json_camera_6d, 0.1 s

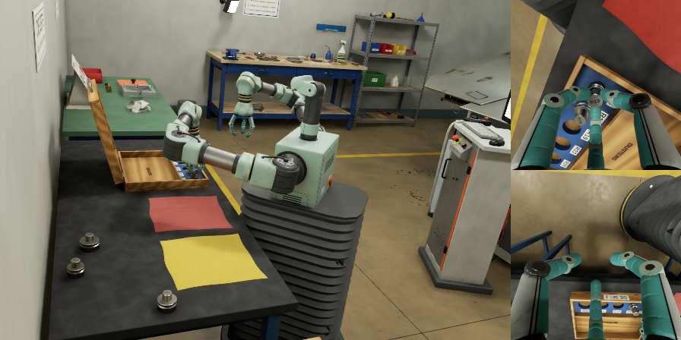R -64 -175 2118, -10 93 36, -12 35 -93, 50, tips 0 -33 147, 28 16 146, -29 17 147. L -250 -1 1852, 2 94 34, -17 34 -92, 17, tips 0 16 145, 15 -8 146, -15 -9 145. Base. Camera 761, 10 -93 -36
{"right": {"position": [-0.064, -0.175, 2.118], "rotation": [0.988, 0.137, -0.074, -0.118, 0.347, -0.930], "gripper": 0.050, "thumb": [0.000, -0.033, 0.147], "index": [0.028, 0.016, 0.146], "middle": [-0.029, 0.017, 0.147]}, "left": {"position": [-0.250, -0.001, 1.852], "rotation": [0.986, 0.037, -0.165, -0.168, 0.343, -0.924], "gripper": 0.017, "thumb": [0.000, 0.016, 0.145], "index": [0.015, -0.008, 0.146], "middle": [-0.015, -0.009, 0.145]}, "base": [0.000, 0.000, 0.000]}

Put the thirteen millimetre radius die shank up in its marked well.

{"right": {"position": [-0.064, -0.175, 2.118], "rotation": [0.988, 0.136, -0.074, -0.118, 0.348, -0.930], "gripper": 0.050, "thumb": [0.000, -0.033, 0.147], "index": [0.029, 0.017, 0.147], "middle": [-0.029, 0.017, 0.147]}, "left": {"position": [-0.251, 0.006, 1.854], "rotation": [0.986, 0.034, -0.166, -0.168, 0.343, -0.924], "gripper": 0.002, "thumb": [0.000, -0.004, 0.134], "index": [-0.012, 0.007, 0.127], "middle": [0.012, 0.004, 0.128]}, "base": [0.000, 0.000, 0.000]}
